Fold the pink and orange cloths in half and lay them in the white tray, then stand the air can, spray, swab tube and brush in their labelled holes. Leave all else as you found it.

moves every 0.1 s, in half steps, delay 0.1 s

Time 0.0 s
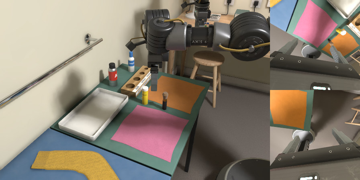C534 R579610536500600500508500600110e616516576 L517612428500600500508500600110e575557395

hold
B503500504
B511500514
B523501528
R491502496 L493506495 B534501542
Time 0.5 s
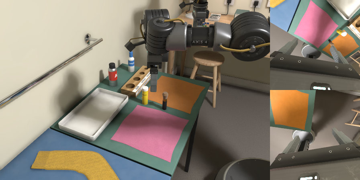C534 R575610534499600500506500600110e612516576 L515611425499600500506500600110e574557394

L489508492 B544502552
B551503562
R497500495 B558504570
L502500495 B561504573
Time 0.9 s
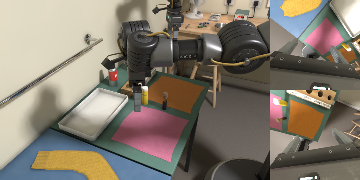C534 R538610514500600500489500599110e574516564 L498612396500600500489500599110e563557378

B562504574
B561504574
B559504571
B553503563
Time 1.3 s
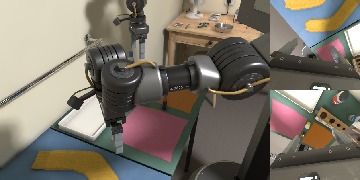C534 R497610480500600500467500595110e521516536 L484612356500600500467500595110e551558352

B545503554
L505494504 B536502543
R507496505 B525501530
L504494507 B513501515
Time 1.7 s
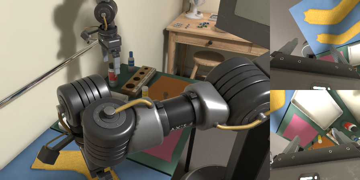C534 R474610450500600500453500588110e486516507 L479612326500600500453500588110e547557332

R506498510 L503496510 B504501503
B500501491
B500501480
B500501469
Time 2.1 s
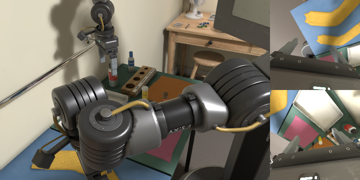C534 R473610451500600500454500589110e482516504 L478612327500600500454500589110e545557330

R497500499 L497502499 B500501458
B500501448
R501500506 L500498504 B500501440
B500501432
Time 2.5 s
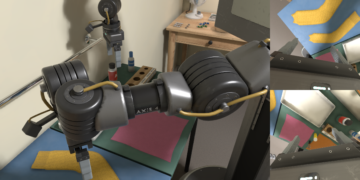C534 R478610470500600500466500594110e493516519 L466612346500600500466500594110e535557338

L500498504 B500501427
B500501423
B500501420
R502498499 B500501419
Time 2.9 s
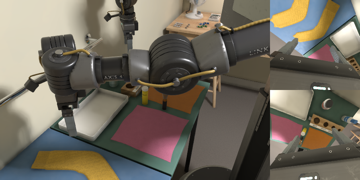C534 R494610499500600500487500599110e518516543 L454612381500600500487500599110e520557357

B501501421
B501501423
B501501425
B500501431
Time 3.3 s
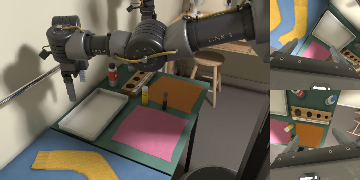C534 R516610525500600500511500599110e550516563 L450612419500600500511500599110e509557381

B500501438
L501498497 B501501447
B501501455
R496500497 L498500497 B501501464
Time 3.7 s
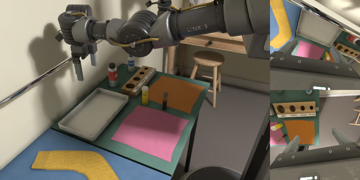C534 R537610541500600500528500596110e579516572 L454612448500600500528500596110e504557402

B501501475
R498500497 L500500496 B501501487
R497500495 L499500494
hold
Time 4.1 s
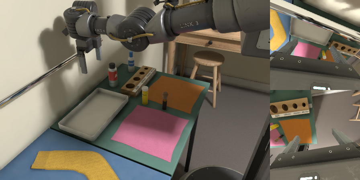C534 R544610545500600500534500594110e591516575 L456612458500600500534500594110e503557411

hold
R500498500
L501500502
hold
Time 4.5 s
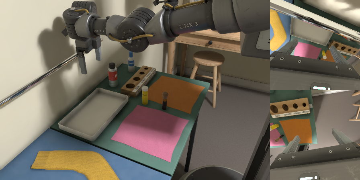C534 R544610545500600500534500594110e590516574 L455612458500600500534500594110e503557411

hold
hold
R499500494500498500460 L501502497503502501460 B500500500
R498500485500494500460 L501506497505506504460
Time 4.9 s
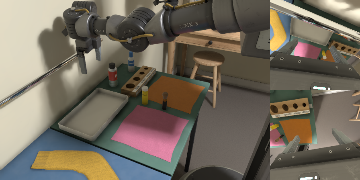C534 R544610545500600500534500594110e590516574 L455612458500600500534500594110e503557411

R496502472500488500460 L503512496509512508460
R495502462500484500460 L503516496514520513460e524550493
R491502452500480500460 L503520494517524518460e545574498
R489500444500476500500 L504524491519526521464e558588497
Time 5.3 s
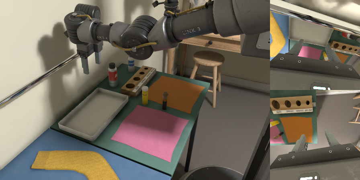C534 R543610539500600500526500597058e587516573 L456614457494599508544496590069e505563410

R490502441500476500500 L505524488517528522500e558586488
R492502440500474500500 L504524491516528525500e549578472
R490504441500474500500 L504524491516528525500e540572457
R492504440500474500500 L504524491515528526500e534572442
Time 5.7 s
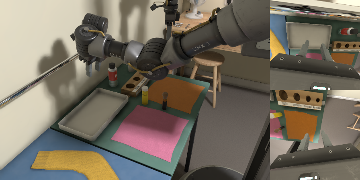C534 R541611528500600500509500600040e578516569 L456619455481596522560494580040e516579407

R489502440500476500500 L503522489516526528500e523566423
R489502440500476500500 L504522491516526528500e515560404
R489502440500474500500 L504524491514526529500
R490502441500474500500 L504522491514526529500
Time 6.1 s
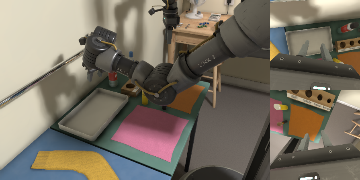C534 R539611516500600500492500600040e568517564 L457623454469588536574499567040e521592393

R492504440498474501500 L506522490512524530500
R492504440498474501500 L509518488511524531500
R490504441500474500500 L517512481503524526500
R489502440500474500500 L525506472495524519500
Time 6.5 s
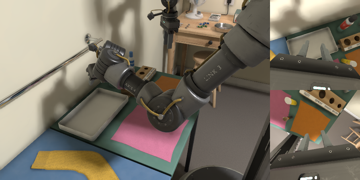C534 R537612505500600500474500597040e559518557 L459627452459578547584512553040e524600373

R488502438500474500500e451496450 L535498460485524511500
R488502438500474500500 L543494455478524506500
R490502446500476500500 L542488456475522500500e468480500
R491502452500480500500 L537486463478520498500e420440465
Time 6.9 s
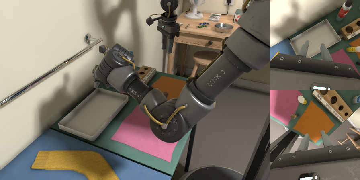C534 R535613492500600500457500590040e549518547 L466627444461580546590523537040e525602365

R494504457500482500500 L534488462477518497500e384400432
R492504454500480500500 L539492455476518495500e373370425
R490502446500478500500 L545490445473522492500e381356441
R489502440500474500500 L551488439470524492500e399356460
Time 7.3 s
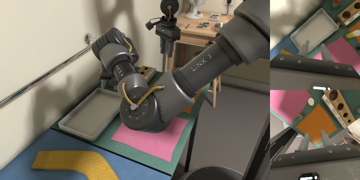C534 R533613483500600500445500584040e542518538 L474625437467586538594526521040e507586355

R491502439500474500500 L552484438469526490500e420366481
R492504438498472501500 L555482439471528489500e438378491
R490504437498472501500 L555482439471530489500e451392495
R489502435500472500500 L553482440473530488500e464404502
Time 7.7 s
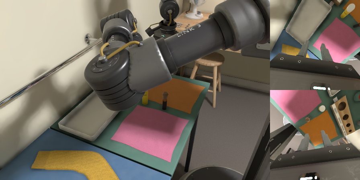C534 R531614471500600500431500572040e536519527 L485622425478594526597523498040e491561349

R489502435500472500500 L553480440473530488500e471412505
R490502434500472500500 L553480440474530487500e477418508
R489504435500474500500 L553480440474530487500e481424511
R489502440500474500500 L550480446476530486500e484432509
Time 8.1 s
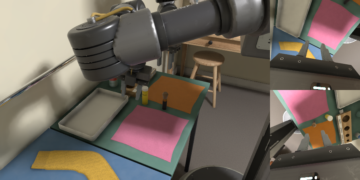C534 R529615458500600500418500558040e531520515 L496619413490599513596513474040e485544349

R491502448500476500500 L544482452480526486500e490440510
R495502462498482501500 L533486465487520489500e494452510
R496502472498490501500 L523490476491514492500e496462509
R498502485500494500500 L512494489
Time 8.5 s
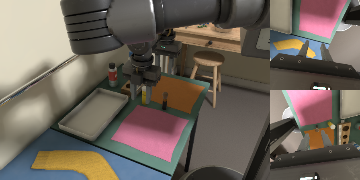C534 R527615449500600500411500545040e528521504 L505616405499600502591502458040e483532351

L503496498497502499500
L500498500
hold
hold
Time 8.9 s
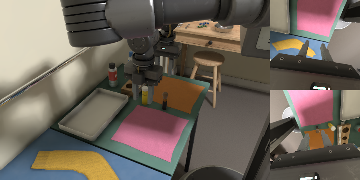C534 R527615447500600500410500544040e527521502 L506615404500600500590500456040e482530352

hold
R500510500e501510502 L500510500e500510500
R500526500e501526502 L500526500e500526500
R500544500e501544502 L500544500e500544500
R498554501e501554502 L498554501e500554500
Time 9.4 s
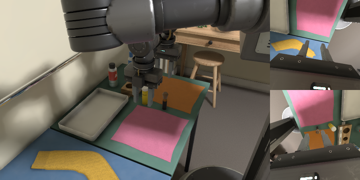C534 R527619447500600500410500544040e527523502 L506619404500600500590500456040e482532352

R500564500e501562502 L498564501e500562500
R500560500e501558502 L500560500e500560500
R502554499e500554500 L503554501e500556500
R500548500e501550502 L503548501e500550500
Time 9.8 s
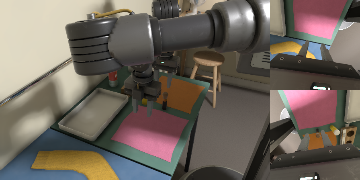C534 R527631447500600500410500544040e527535502 L506631404500600500590500456040e482543352

R501546502e501546502 L500546500e500546500
R501536502e501538502 L500536500e499538498
R500520500 L500520500
hold
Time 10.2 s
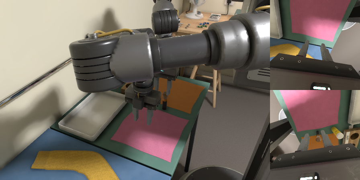C534 R527639448500600500410500544040e527544502 L506639404500600500590500456040e482553351

hold
hold
hold
hold
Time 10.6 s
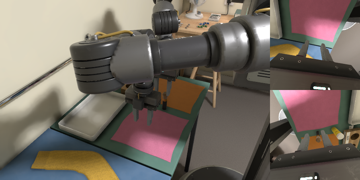C534 R527639447500600500410500544040e527545502 L506639404500600500590500456040e482554351

R500514500 L500514500e498498501
R500530500 L500530500e499498510
R500558500 L498558501e499508514
R496578500 L495578503e502528515
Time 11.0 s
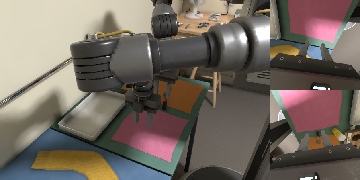C534 R527643447500600500410500544040e527547502 L506643404500600500590500456040e482553352

R496594500498500501500 L494594501499500498500e506554510
R495594498 L496594500e509566504
R497582499 L497582499
R498566501 L500566500e512558493
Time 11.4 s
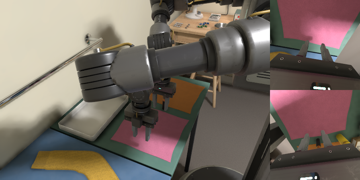C534 R526661447500600500410500544040e528560501 L505661404501600499590499456040e483562355

R498546501 L500546500e511544491
R500532500 L500532500
R500520500 L500520500
R500512500 L500512500
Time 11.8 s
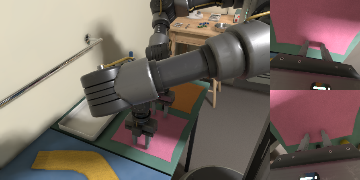C534 R526670447500600500410500544040e529568499 L505670404501600500590499456040e485571354

R500506500
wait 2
R500506500
R500508500
hold
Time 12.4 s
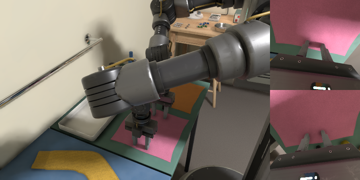C534 R526671447500600500410500544040e530569499 L504670404500600500590500456040e486572354

hold
R501508502500502500490 L500506500500500500490
R502510503500502500490 L500510500500500500490
R502510503500500500490 L500510500502500499490
R502510503500500500490 L500510500501500497490
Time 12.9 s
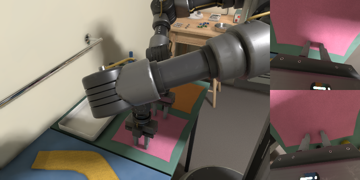C534 R526671447500600499410500544032e530569499 L505671404500600500590500456032e486572354

R499510503500500500490 L500510500499500498490
R499510503502500499490 L498510501500500500490
R499510503502500499490 L500510500500500500490
R499508503500500500490 L502508499501500497492
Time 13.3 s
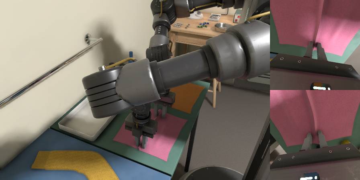C534 R526671447500600500410500544020e530569499 L504671404500600500590500456015e486572354

R499502503500500500490 L500502500501500497493
R497496504500500500493 L500496500
R499494503500500500495
L502496499500500500495
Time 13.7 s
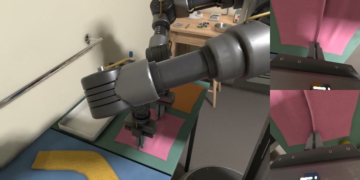C534 R526670448500600500410500544002e530569500 L504670404501600500590499456004e485572354

hold
hold
hold
R500494500 L500494500
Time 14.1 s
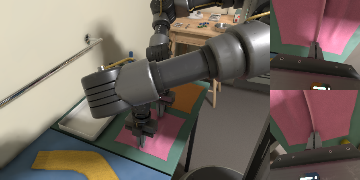C534 R526670448500600499410500544002e530569500 L505670404501600500590500456002e485572354

R500482500 L500482500
R500460500 L499460498
R499440498e490450503 L499440498
R498422497 L498422497
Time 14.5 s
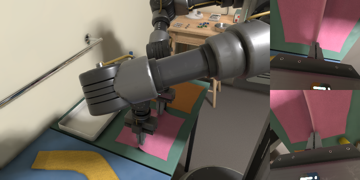C534 R526665448500600499410500544002e529566501 L504665404500600500590500456002e485569353

R498410492 L497410495e486416499
R498404492 L495402491e487396501
R498404492 L498402492
R497406495 L498406492
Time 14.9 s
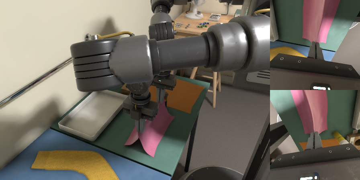C534 R525647446499600499410500544002e527553501 L504647403500600501590500456002e482554352

R496410493e501416493 L496412493e503406494
R496432493e502420487 L497432495e505416502
R498456497e503440489 L498454497e505446497
R500480500 L502480499
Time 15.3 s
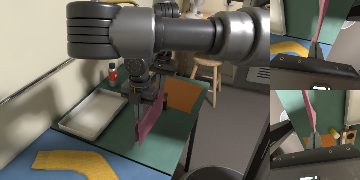C534 R525631445499600500410499544002e527537500 L503631401500600500590500456002e483536351

hold
L498500501
R500500500
hold
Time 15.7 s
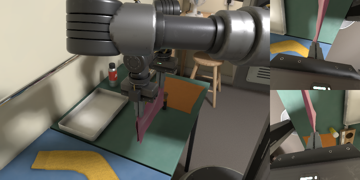C534 R524629445500600499410500544002e528534500 L503630401501600500590499456002e483534351

hold
hold
hold
hold
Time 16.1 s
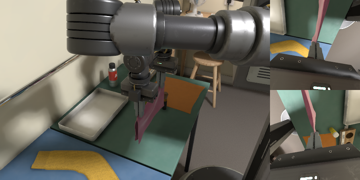C534 R525629445500600499410500544002e528533500 L503629401501600500590499456002e483534351

hold
hold
hold
hold
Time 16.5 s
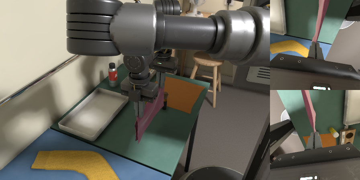C534 R525629445500600499410500544002e528534500 L503630401501600500590499456002e483534350

hold
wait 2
R490500506501500502500 L490498506501500502500
R475498512502500503500 L475498512503500505500
R452498525505500509500 L451498523503500510500
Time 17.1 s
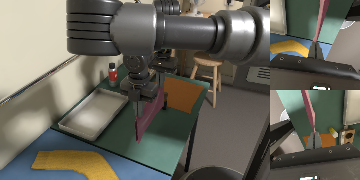C534 R523629446499600500410499544002e528534500 L502629402500600500590500456002e483534351

R430498535507500512500 L432498534505500513500
R410496544509500516500 L411496546507500517500
R398494551508500518500 L398496551511500519500e499500514
R391494555509500520500 L390494553512500521500e499498519
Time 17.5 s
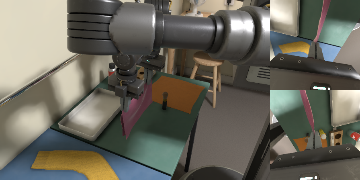C534 R509629453491599505411490544002e528532501 L487629409491600504589510456002e483535352

R391494555510500522500 L390494553510500522500e498500522
R393498554510500522500 L392498552510500522500e498506524
R393500554510502522500 L392502552510500522500
R396508552510500522500e496510489 L395510550510500522500
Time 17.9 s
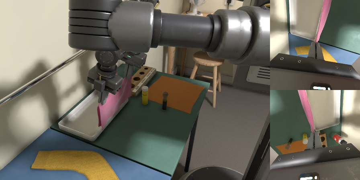C534 R487628463477597511413475543002e529531502 L466628419478597511587525457002e482535356

R400516550511500524500e494520485 L398516551511500524500
R403522548511500524500e493528483 L401520549513500523500
R404524545511500524500e492546486 L405524547513500523500
R406526546511500524500e492558491 L406526546512500525500
